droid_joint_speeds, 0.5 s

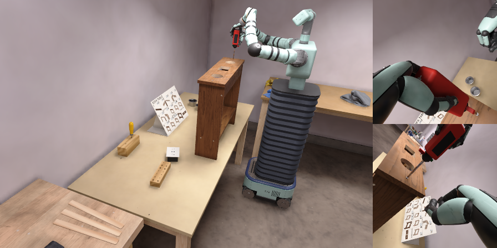R joints 72 52 -39 101 112 -75 20, 486 -64 1348, 13 25 -96, 45 85 28, 0, tips 29 54 86, 17 35 54, 5 34 53. L joints 85 50 -30 98 117 -123 83, 473 119 1452, 5 -9 -99, -93 36 -8, 33, tips 28 -16 104, 16 -64 105, 3 -58 104. Torso joints 438. Base. Camera 114 2157 1787, 29 -83 -47, -93 -35 4

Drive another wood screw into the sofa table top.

[0.00, 0.00, 0.00, 0.00, 0.00, 0.00, 0.00, 1.00, 0.000, 0.000, 0.000, 0.000, 0.000, 0.000, 0.000, 0.000, 0.000, -0.01, 0.00, 0.00, 0.00, -0.01, 0.00, -0.01, 0.78, 0.000, 0.000, 0.000, 0.000, 0.000, 0.000, 0.000, 0.000, 0.000, 0.000, 0.000, 0.000, 0.000]
